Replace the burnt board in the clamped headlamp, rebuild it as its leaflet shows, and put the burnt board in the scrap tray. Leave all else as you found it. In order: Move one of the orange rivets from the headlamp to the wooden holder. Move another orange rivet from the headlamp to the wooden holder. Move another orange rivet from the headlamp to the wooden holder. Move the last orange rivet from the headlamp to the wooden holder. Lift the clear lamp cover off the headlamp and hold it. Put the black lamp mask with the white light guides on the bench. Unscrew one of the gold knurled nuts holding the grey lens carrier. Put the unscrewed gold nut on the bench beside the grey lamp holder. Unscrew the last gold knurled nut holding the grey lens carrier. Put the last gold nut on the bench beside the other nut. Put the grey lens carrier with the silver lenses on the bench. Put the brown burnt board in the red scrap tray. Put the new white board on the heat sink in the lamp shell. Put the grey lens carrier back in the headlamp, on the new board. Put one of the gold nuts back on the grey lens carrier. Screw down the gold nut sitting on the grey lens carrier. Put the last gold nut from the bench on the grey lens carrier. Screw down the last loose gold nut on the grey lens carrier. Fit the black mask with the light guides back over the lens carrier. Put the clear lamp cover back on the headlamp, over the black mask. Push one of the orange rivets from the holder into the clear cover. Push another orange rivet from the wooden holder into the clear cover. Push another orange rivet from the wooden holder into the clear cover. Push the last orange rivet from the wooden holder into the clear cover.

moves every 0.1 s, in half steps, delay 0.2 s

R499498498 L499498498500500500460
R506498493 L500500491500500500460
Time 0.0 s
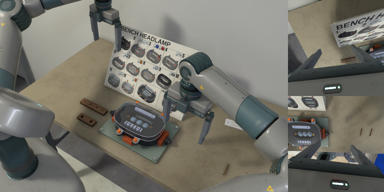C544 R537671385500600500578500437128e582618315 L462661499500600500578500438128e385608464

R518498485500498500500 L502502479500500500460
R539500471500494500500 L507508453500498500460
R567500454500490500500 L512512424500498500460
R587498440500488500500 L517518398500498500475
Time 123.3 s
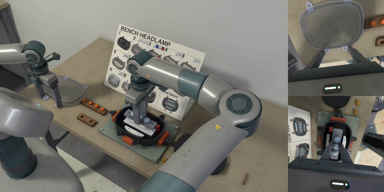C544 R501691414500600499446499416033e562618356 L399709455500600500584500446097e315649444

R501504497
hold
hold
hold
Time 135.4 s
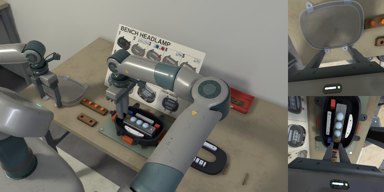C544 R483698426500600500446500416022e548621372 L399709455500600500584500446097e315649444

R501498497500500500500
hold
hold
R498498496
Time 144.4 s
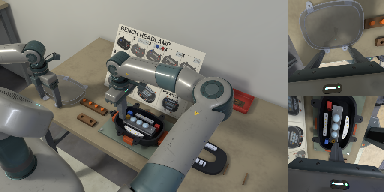C544 R483697423500600500446500416000e549619370 L399709455500600500584500446097e315649444

R524500529
R501498517
R475498485
R459498453
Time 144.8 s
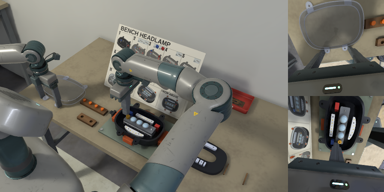C544 R486697428499600500446500416000e549621371 L399709455500600500584500446097e315648444

R472498449
R499498465
R518498496
R524498518
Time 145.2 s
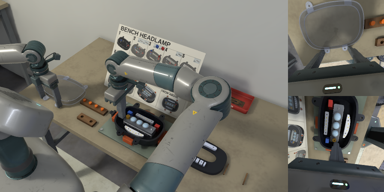C544 R482698423500600500446501416000e548620371 L399709455500600500584500446097e315649444

R531500530
R536500534
R524500529
R500498515
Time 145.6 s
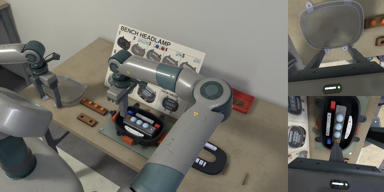C544 R484697426499600500447500415000e549621370 L398709455500600500584500446097e315649444

R475498485
R459498453e488482503
R475498450
R499498465
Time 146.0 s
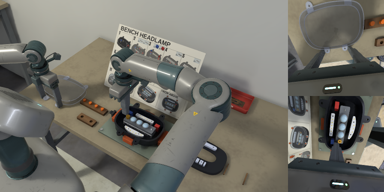C544 R485698428499600500446500416000e548621371 L399709455500600500584500446097e315648444

R518498496
R524498518
R531498530
R536498534
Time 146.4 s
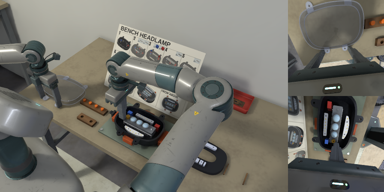C544 R483697423500600500447500416000e549619370 L399709455500600500584500446097e315648444

R524500529
R503500516
R478500486
R462498456
